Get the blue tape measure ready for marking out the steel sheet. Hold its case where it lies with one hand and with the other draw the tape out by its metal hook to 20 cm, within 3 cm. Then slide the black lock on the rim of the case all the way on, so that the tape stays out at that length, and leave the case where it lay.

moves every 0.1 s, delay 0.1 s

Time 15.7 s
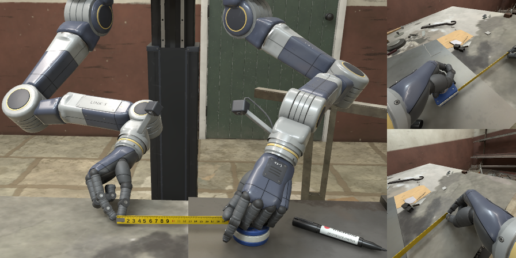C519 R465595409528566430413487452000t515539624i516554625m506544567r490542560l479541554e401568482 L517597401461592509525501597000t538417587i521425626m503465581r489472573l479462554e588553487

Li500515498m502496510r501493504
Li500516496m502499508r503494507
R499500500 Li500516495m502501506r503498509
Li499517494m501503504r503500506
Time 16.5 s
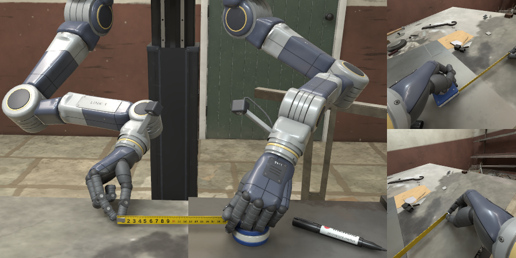C519 R465595409528566430413487452000t515538624i516553625m506544567r490542560l479540554e401568482 L517596400462592508525502597000t539418588i522444623m506470584r494470575l479462554e588553487

Rt499509497i501495498m500501498r500501498 Lm497494503r496503502
Rt500511497i501494498m500500497 Lm499491504r496498504
Rt499505498i500497499m500500499 L501508504m502492504r497493505
Rt500499500i500500501m500500502r500499501l500500501 L501508503m503493506r499492503
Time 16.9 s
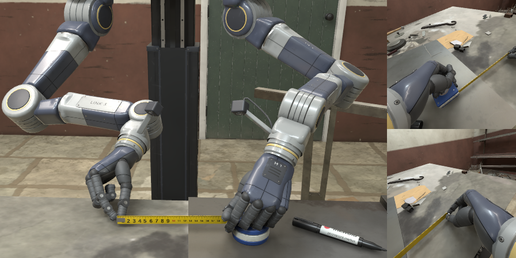C519 R465595409528566430413487452000t515539625i517553625m506544565r490542558l478541553e401568482 L517597401461592509524501597000t539419588i522444622m503467581r489473574l479462554e588553487

Rt500498500i500502500m500500502 L500508501m503494510r501492503
Rt500497500i500503500 L499508499t498498499m502496510r503493505
R500500500t500496500i500504500 L498505497m502497509r503495508
R500498500t500492500i499508500m500500502r500500502l500500501 L498501496m501499508r503498508
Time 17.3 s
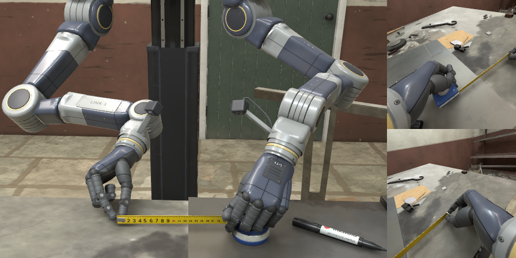C519 R465595409528566430413487452000t515536625i517555625m507544567r490541559l478540554e401568482 L517596400461592508524501597000t538419588i522446622m507465583r491465574l479462554e587553486

R500494502t500485500i499516500m500499504l500500502 L498495496i499508497m499501506r502502505
R500489504t500483500i499519500l500500503 L499488498t498498498i499508497m497503504r500506500
R500482507m500499504r500500502l500500502 L500478503i499509496m497505500r498508497
R499473510m500500502l500500502e497493495 L502469510m498502496r498504496e509486502
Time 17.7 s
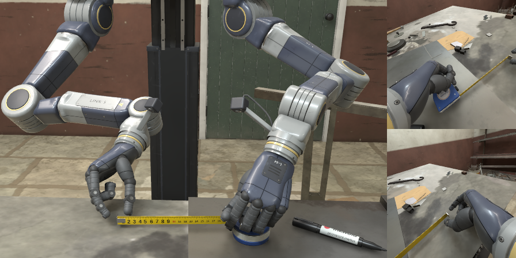C519 R465592410528566430413487452022t515520625i516573625m507543571r490541561l478540556e400568481 L516593398461592510525500597000t538419589i521451620m506466589r493468579l479462554e588550484

R498467515m500500503r500500502e497491493 L503465518r499500498e513484506
R498463520r500500502e498493494 L503465527m500498497
R498465525l501500501e499495496 L502469532m501499499r500498500
R497470529r500500502e499496497 L502475534
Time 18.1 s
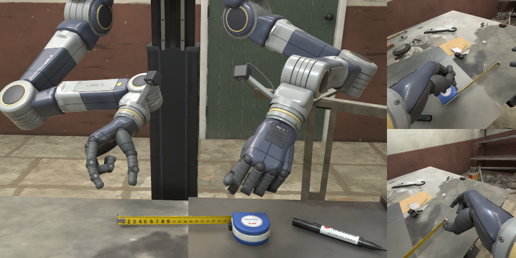C519 R464577417528566430413487452028t515516625i515577625m507543574r490541563l478540558e399565479 L518578407461591509524501597000t538420590i521454618m505467585r491470576l479462554e594544489

R497479525e500498498 L502483530
R497487517r500499501l500499501e501500499 L501491521
R499494509r500499501e501500499 L500496511
hold
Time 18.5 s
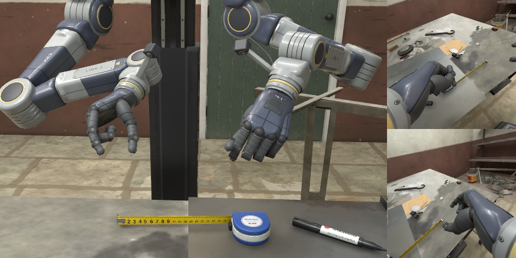C519 R463569426528566430413487452029t515516625i515577625m507543574r490541565l478540559e399564478 L519572418461591509524501597000t538420590i521454618m506467585r491469576l479462554e598543495

hold
R499500501 L500499501t498497497
hold
hold
